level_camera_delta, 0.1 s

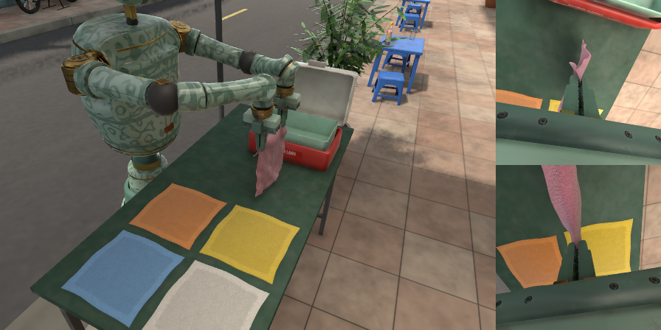R 54 603 937, 1 100 1, 91 0 -42, 4. L 138 606 1107, 0 100 0, 90 0 -43, 3. Base. Camera 854, 1 59 81, 100 -2 0

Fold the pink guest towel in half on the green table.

R500500500500500500498 L500500500500500500498 B500500500
